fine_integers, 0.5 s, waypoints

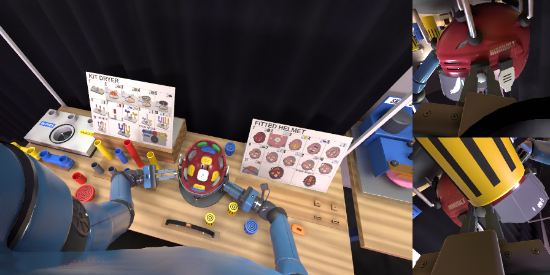R 427 4 130, 35 94 -6, -83 34 45, 17. L 420 251 140, 40 -92 -6, 85 34 39, 16. Base. Head 14 56. Camera 100 18 971, 54 14 -83, 25 -97 0
42656,443,12983,-6569,16659,12564,1722,42050,25106,14014,11746,11750,-5790,1608,0,0,0,2504,9760

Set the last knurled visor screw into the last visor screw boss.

42617,423,12973,-6522,16678,12522,0,42029,25046,13765,9416,14216,-8899,0,-3,5,0,2491,9765
